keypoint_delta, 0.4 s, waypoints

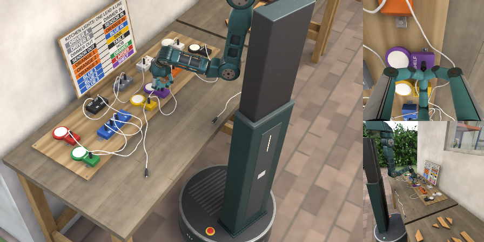R -87 1283 1482, 0 100 1, 47 1 -88, 0, tips 0 -6 136, 6 3 136, -7 4 136. Base. Camera 1346, 1 71 70, 100 -1 0

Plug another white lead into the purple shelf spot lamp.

R499499501488501524515501472t500482501i515509501m486508501 B500500500
